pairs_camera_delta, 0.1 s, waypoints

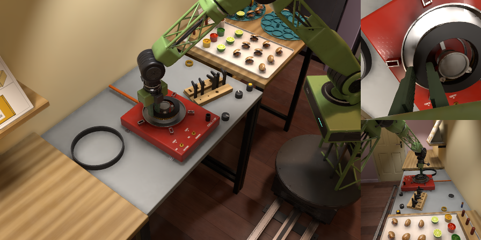R -103 -24 1532, 0 69 72, 74 -48 46, 21. Base. Camera 1998, 0 -69 -72

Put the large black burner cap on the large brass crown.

position x=+0 y=-1 z=-1 rotation rx=+0.2 ry=+0.0 rz=+0.0 grip=+9 | base forward=+0 left=+0 turn_left=+0.0
